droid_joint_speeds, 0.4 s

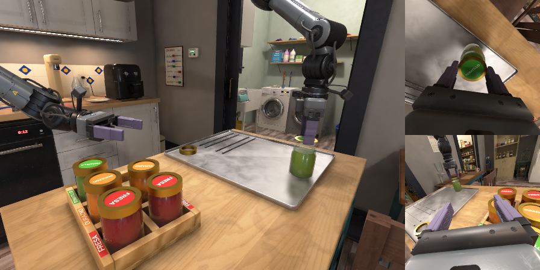R joints -3 34 -84 88 40 22 -158, 241 4 173, 66 75 -10, 75 -66 0, 94. L joints 54 54 -89 62 -55 -5 -42, 453 488 136, 0 0 -100, 66 -75 0, 63. Torso joints 725. Base. Camera 809 -110 330, -81 50 -30, 52 86 1

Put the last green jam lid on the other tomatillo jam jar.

[0.00, 0.00, 0.00, 0.00, 0.00, 0.00, 0.00, 0.00, -0.06, -0.12, -0.02, -0.21, 0.09, 0.05, -0.06, 0.42, 0.000, 0.000, 0.000, 0.000]
